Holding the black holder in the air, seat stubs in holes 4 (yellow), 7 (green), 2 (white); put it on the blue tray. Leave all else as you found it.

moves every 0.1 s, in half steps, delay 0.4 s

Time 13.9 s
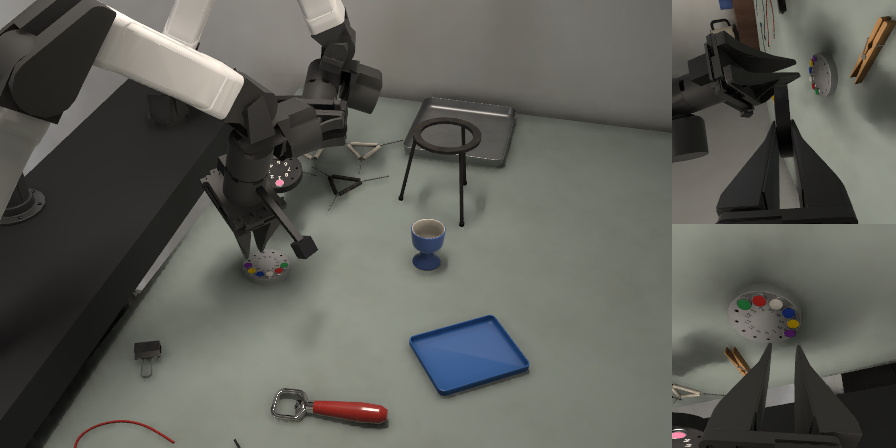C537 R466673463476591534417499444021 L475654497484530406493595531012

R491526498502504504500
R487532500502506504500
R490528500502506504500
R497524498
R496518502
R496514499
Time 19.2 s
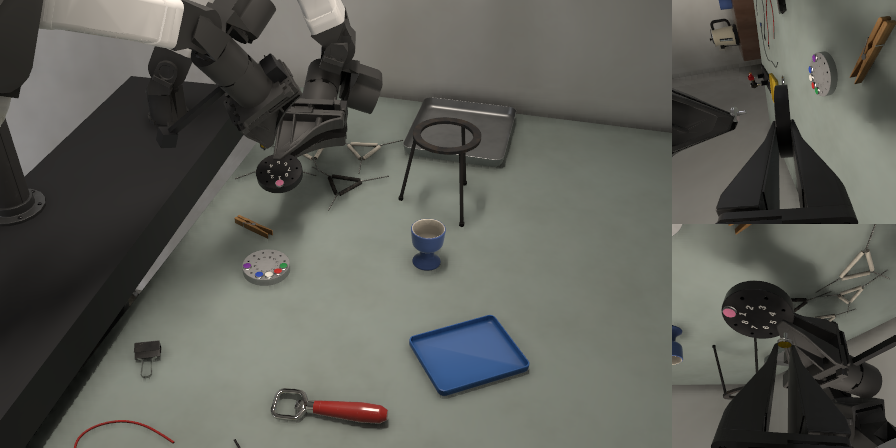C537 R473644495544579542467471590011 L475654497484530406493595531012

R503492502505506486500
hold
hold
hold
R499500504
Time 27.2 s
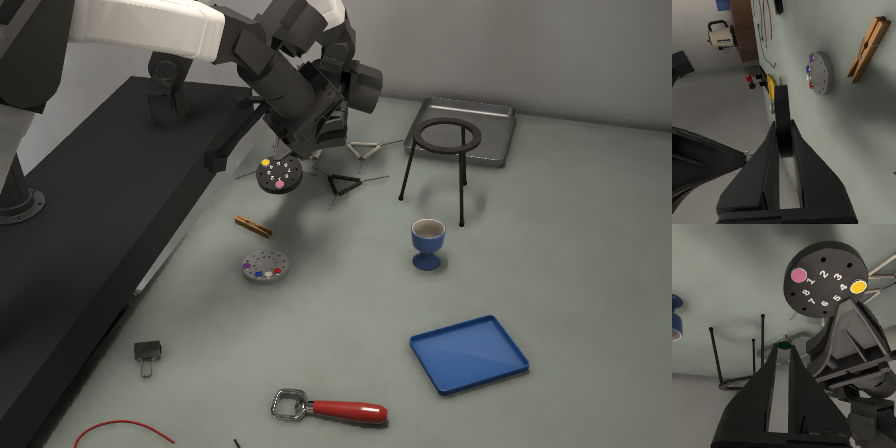C537 R485647490538578550447474581011 L475655497484531406494595532012

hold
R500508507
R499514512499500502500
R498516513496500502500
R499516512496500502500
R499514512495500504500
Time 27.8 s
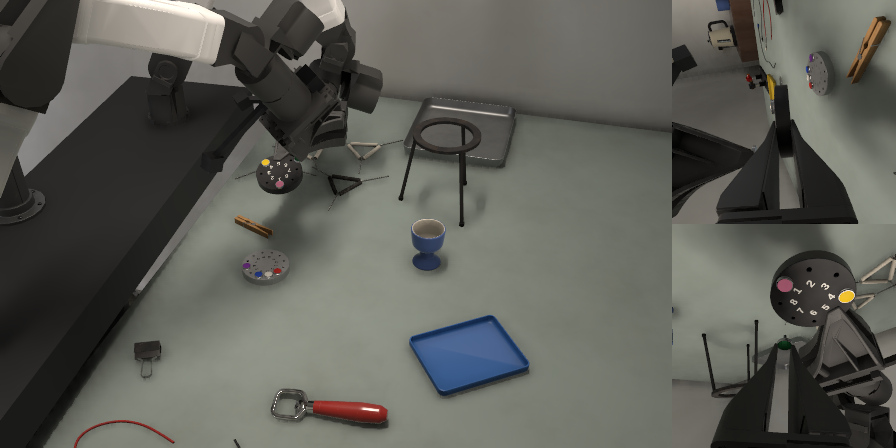C537 R485647491537578549447474581011 L475655497484531406494595532012

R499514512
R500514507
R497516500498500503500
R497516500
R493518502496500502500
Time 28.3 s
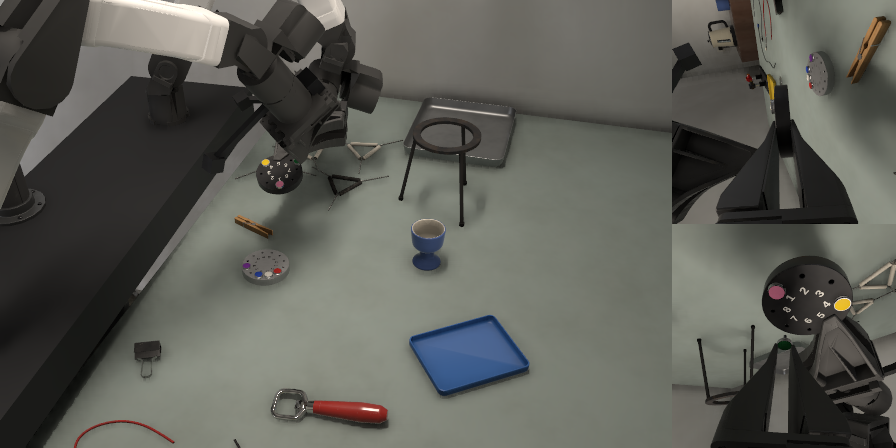C537 R484650493536580547447475581011 L475655497484531406494595532012

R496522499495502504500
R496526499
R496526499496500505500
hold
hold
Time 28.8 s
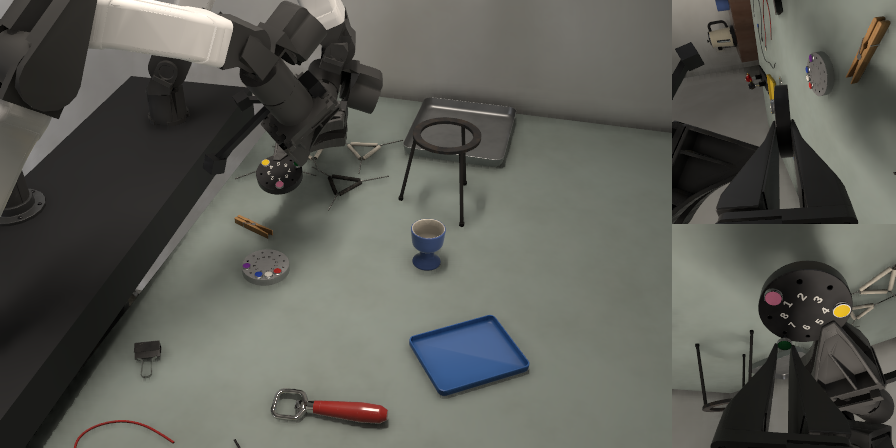C537 R484652494535581547447476581011 L475655497484531406494595532012

R496514499
R497508498
R491512498
R490520497495500506500
R492524494495500506500
R491522498
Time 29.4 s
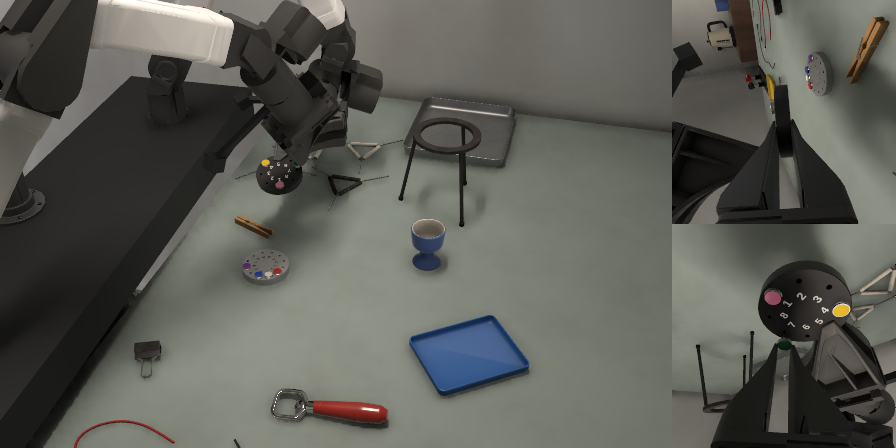C537 R484651493534582546448475582011 L475655497484531406494594532012

R494524498
R497526500
hold
R498526499
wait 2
R500516500
R500508500496500502500
R497510500
R499516494496500502500
R495522496495500504500
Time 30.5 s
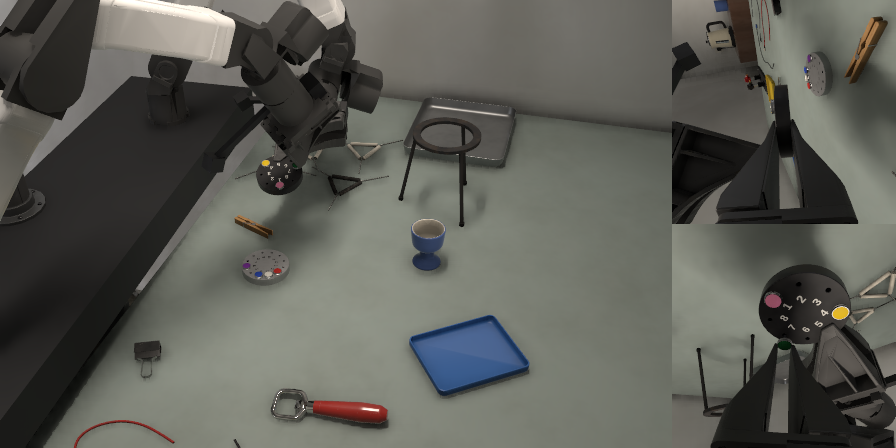C537 R484652493533583545449475582011 L475655498484531406494594533012

R495526496 L502482494
R495526496496500505500
R497526498
R497528498
R497526498498500503500
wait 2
R503514500497500500500
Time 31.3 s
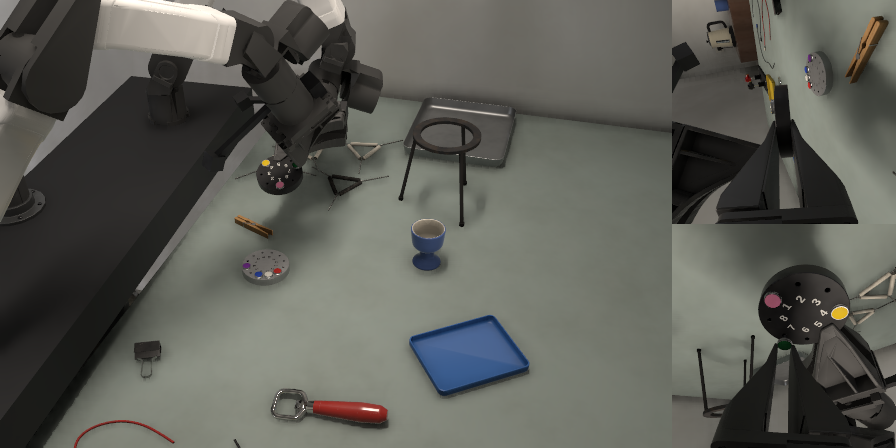C537 R484652493532583545448476582011 L475655498484531406495594533012

R512504501497502498500
R510508503497502498500
R510512497
R503516500496502499500
R503520500
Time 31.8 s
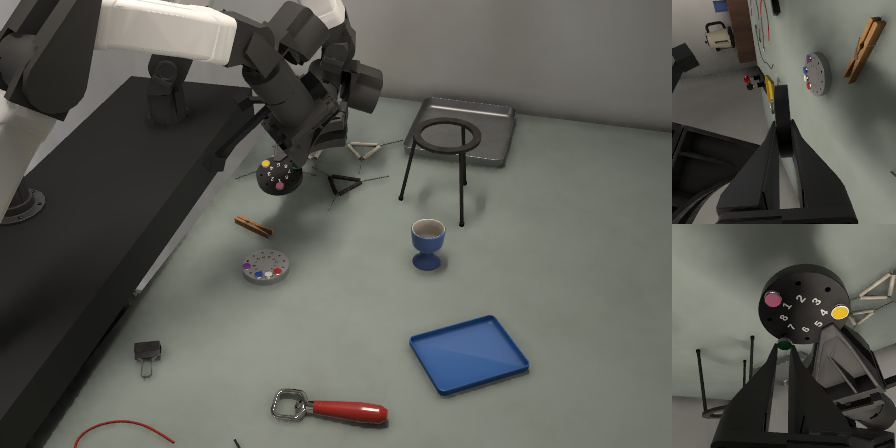C537 R485652493534583544449477583011 L475655498484531406495594533012

R502524497498500503500
R496526499
R492526501499498504500
R498528496
R494528498496500505500
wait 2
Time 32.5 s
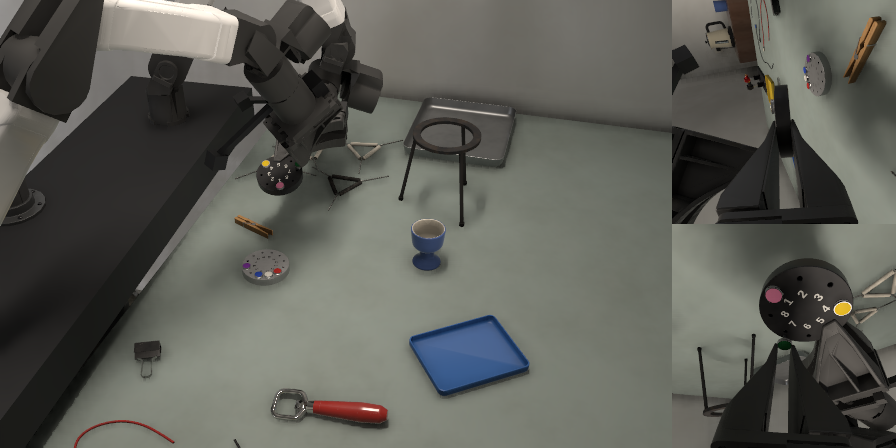C537 R485652493533583545449476582011 L475656498484532407495594533012

R497516498498500503500
R497508498
R499502494499500502500
R497494498500500500500
R496488499504500495500
R495482496504500491500
R499482494506502492500
hold
R500490503502500497500
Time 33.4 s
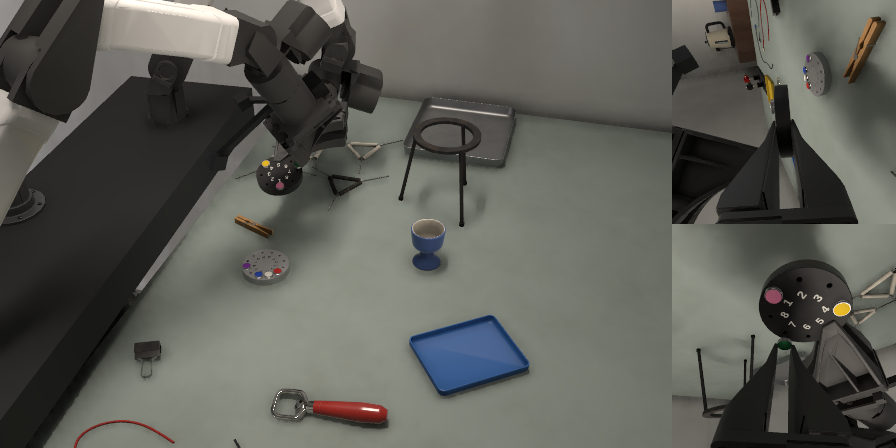C537 R484652493534583545448476582011 L475655498484531406495594533012

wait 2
R502496501
R500500503501500498500
R502504501
R502506501500500500500
R499508502
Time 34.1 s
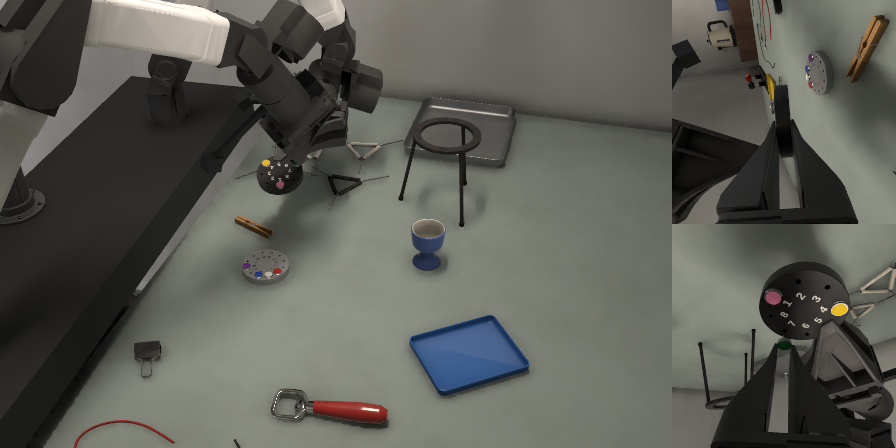C537 R484651493536581547448476582011 L476655497484531406495595532012

R498510499
R498516499499500502500
R492520501498498503500
R494520498496500505500
R495522496
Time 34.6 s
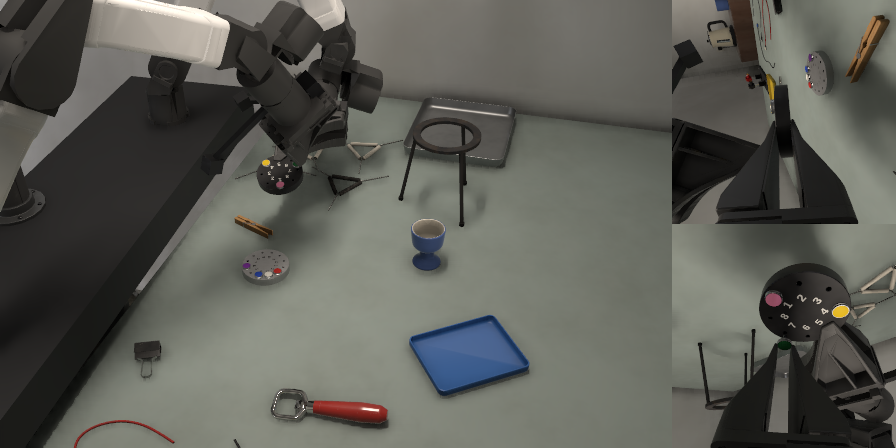C537 R484651493536581547448475582011 L476655497484531406495595532012

R495522496
hold
hold
hold
R497516500
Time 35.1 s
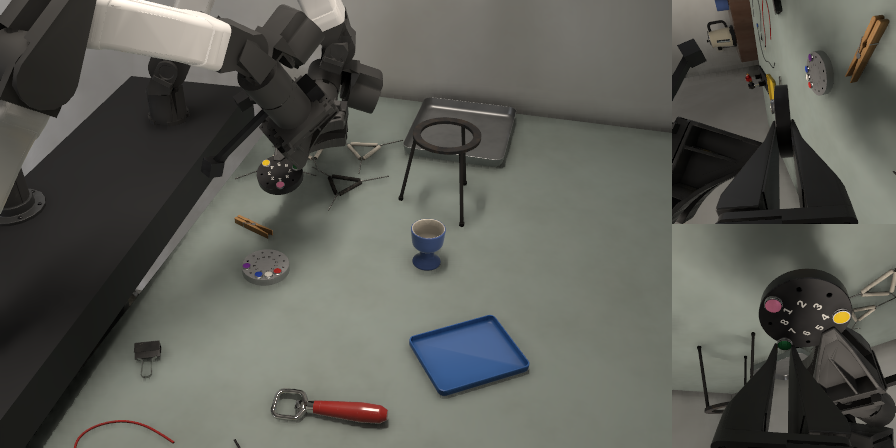C537 R484653493536581547448475582011 L476655497484531406495595532012

R500516503499500502500
R502514504
R499514504499498502510
hold
hold
hold
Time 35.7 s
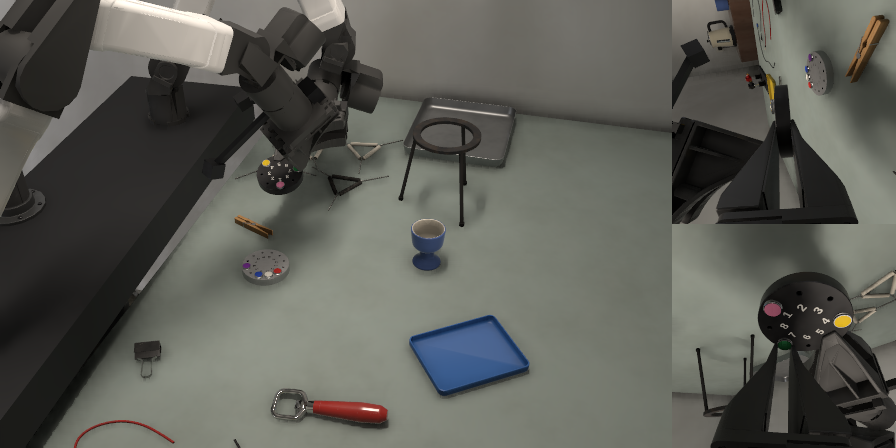C537 R484654494535581547448475582011 L476655497484531406495595532012

R500508500
R498494496
R493480490497500500500
R484480465492504501500
R477488440487506500500
R475510424483508500500
R476532419481510498500
R472552421480510500500
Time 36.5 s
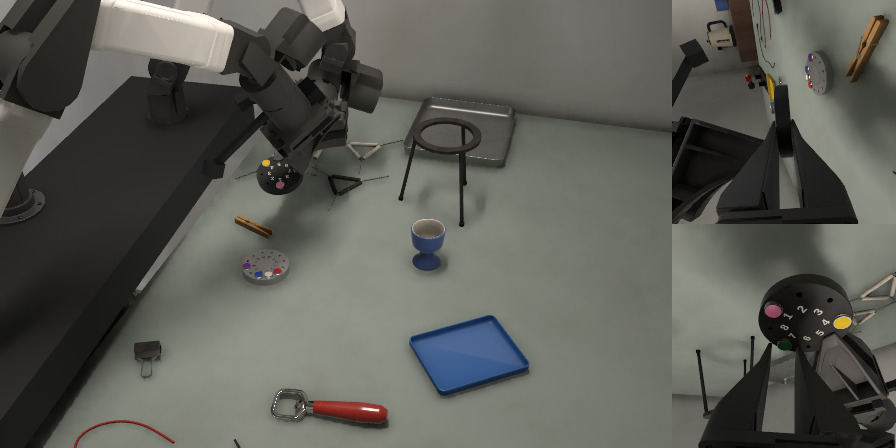C537 R483653490534583544449477583021 L476655497484531406495595532012

R471562423482510501500
R475562426483510500500
R482558434486508499500
R488544456491504498500
R496530479497502498500
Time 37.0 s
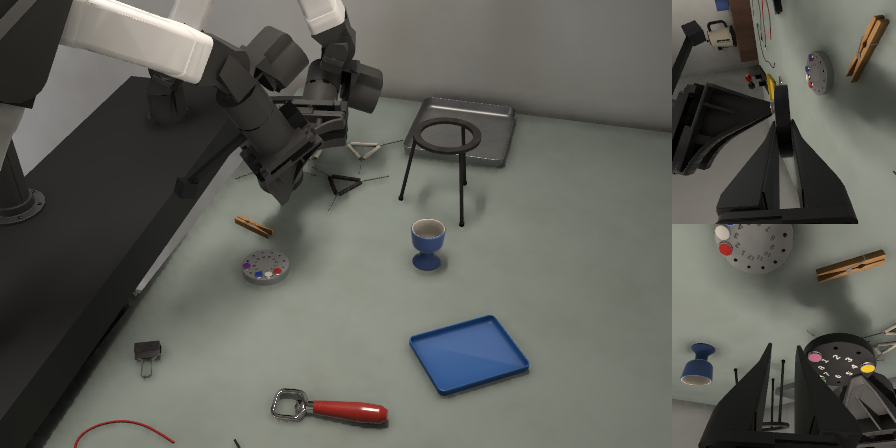C537 R476661473536589529455489589021 L476655497484531406495595532012

R500516493
R501508496498500499500
hold
hold
R504516491497502500500
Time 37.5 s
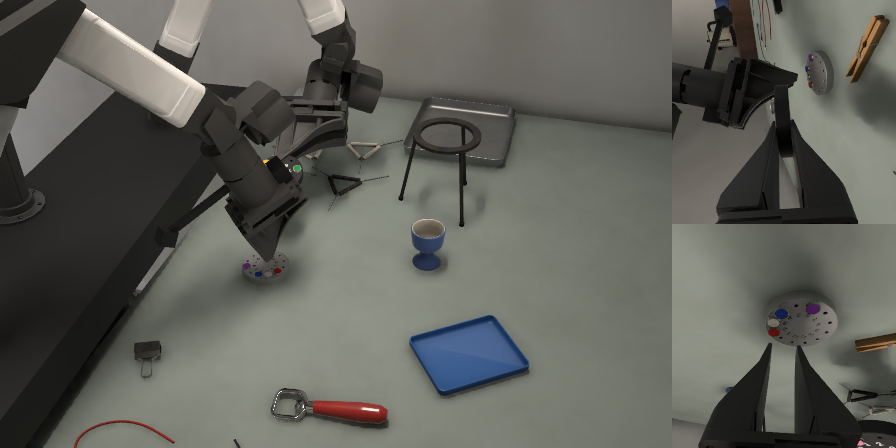C537 R472673462537591520460496591021 L476655497484531406495595532012

R507528488497504500500
R507534488496504502500
R506532492
R504526495497502500500
R504518498
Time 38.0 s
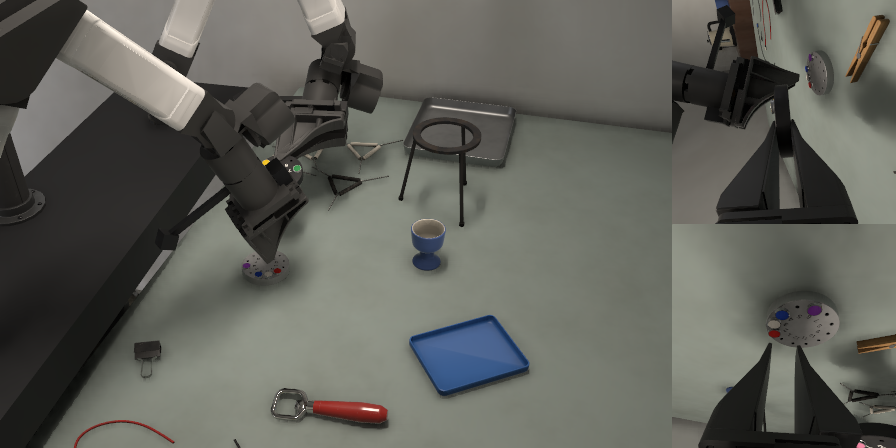C537 R473675462538591519460497592021 L476655497484531406495595532012

hold
R504512495
hold
R499512494497502500479
hold
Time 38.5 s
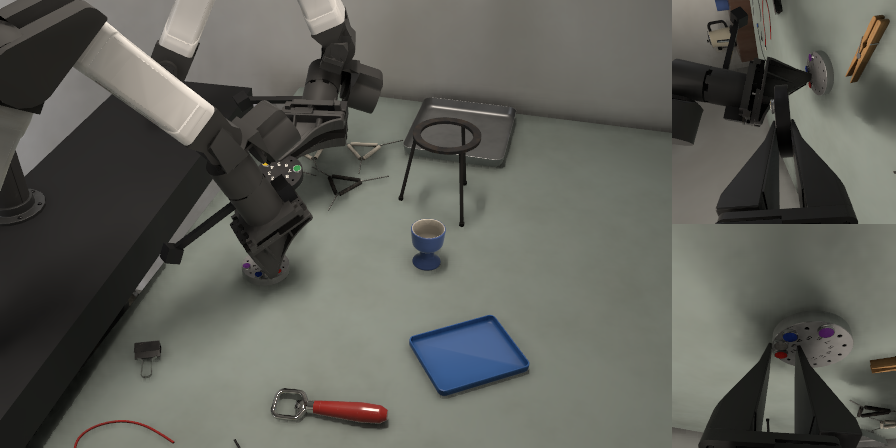C537 R474679461537591518461498592021 L476655497484531406495595532012

hold
hold
hold
hold
R500496497
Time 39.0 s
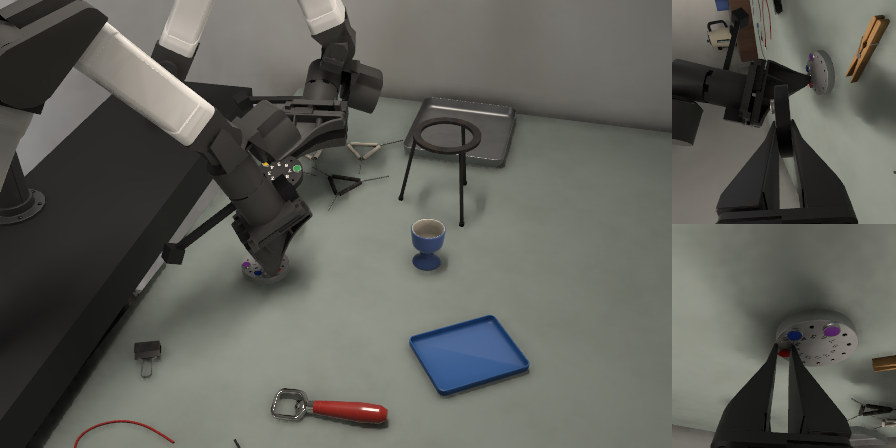C537 R474679461538591518462498592011 L476655497484531406495595532012

R498480499500500500500
R501464498
R505446506504502498500
R510428530512504497500
R510414553522504494500
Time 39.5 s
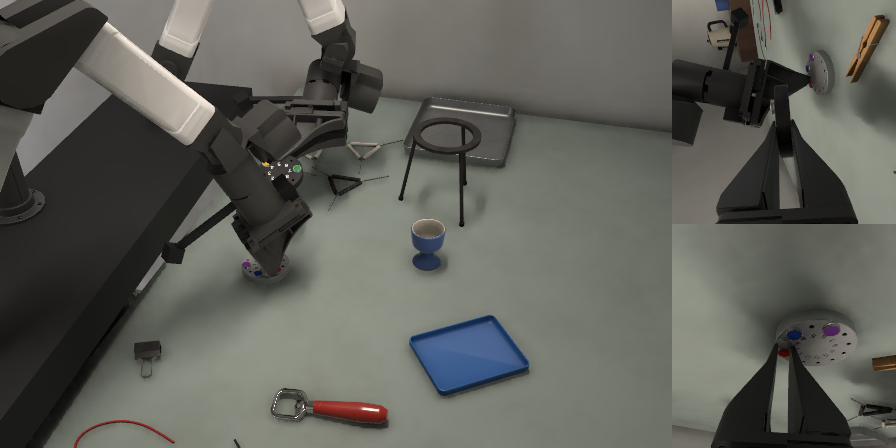C537 R473677461537591518461498592011 L476655497484531406495595532012

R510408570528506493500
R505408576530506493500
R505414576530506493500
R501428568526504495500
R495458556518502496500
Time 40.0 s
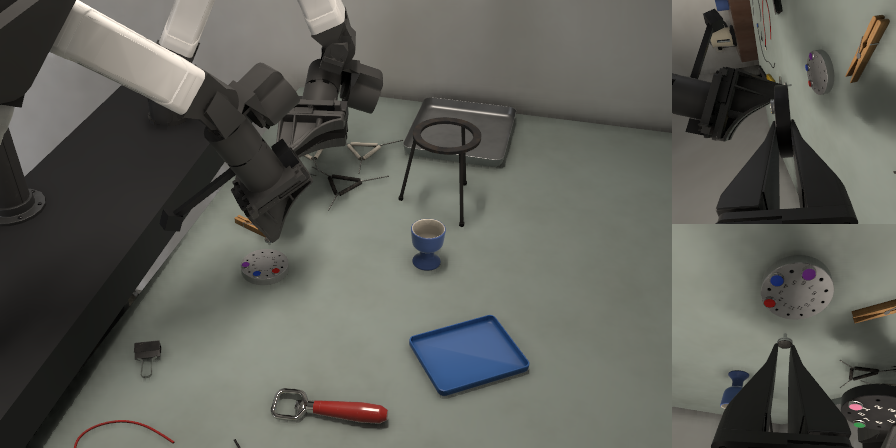C537 R475660471541586529465486592011 L476655497484531406495595532012

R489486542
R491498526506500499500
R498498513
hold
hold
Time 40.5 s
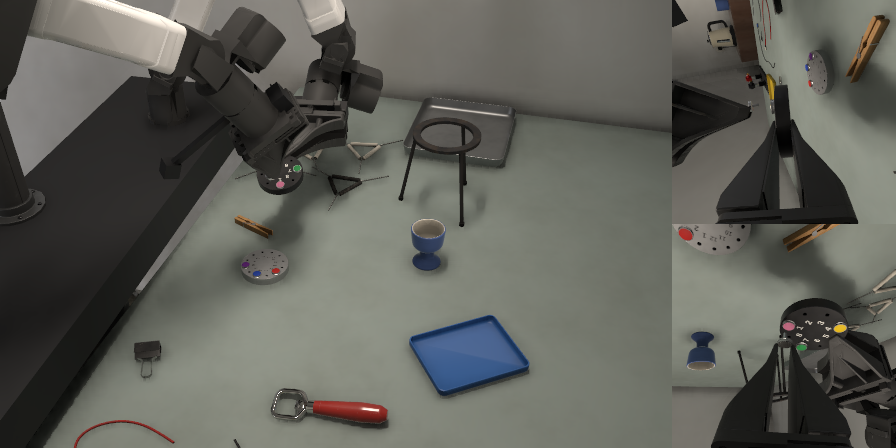C537 R474649485544580540466473590011 L476655497484531406495595532012

R501508506502502497500
R501512508504502495500
R498518509503502492500
R498516509504502491500
R498518509503502492500
R500514507503504492500
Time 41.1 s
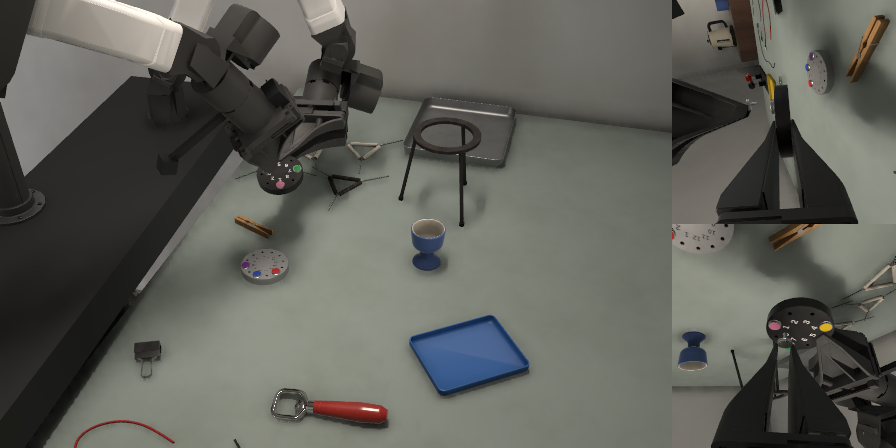C537 R474650486546578542466472590011 L476655497484531406495595532012

R501510506
R498514503500502500500
R497514500499500502500
R497518500498500503500
R496522499
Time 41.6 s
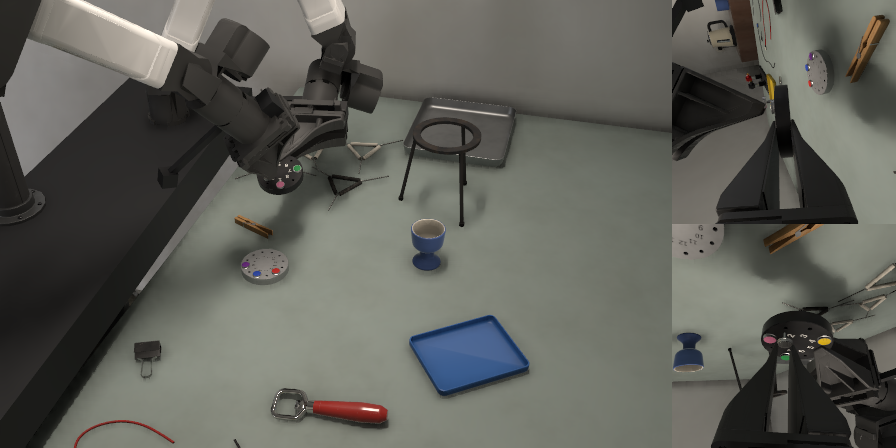C537 R474654488552574543466472590011 L476655497484531406495595532012

R493526500496500505500
hold
R495524496
hold
hold
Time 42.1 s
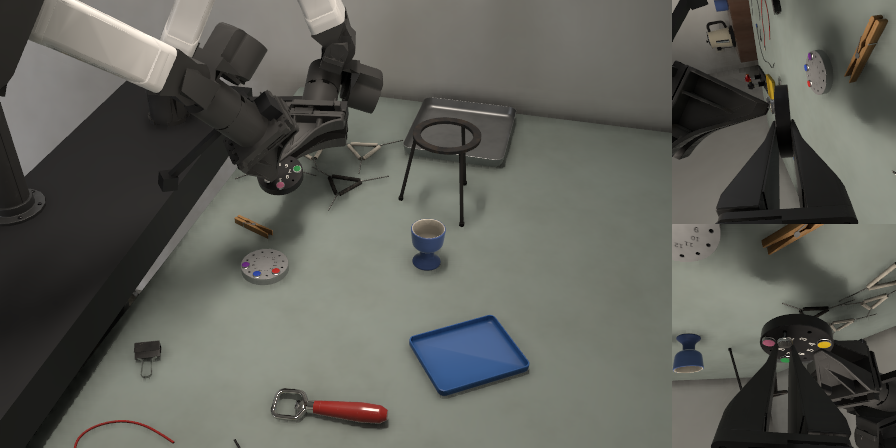C537 R474655488551575543466471590011 L476656498484532406495594533012

R496514499
R497508498
R493512500496498505500
R491516498497498508500
R490520497
R490524497495498506500
R490526497
R495528494
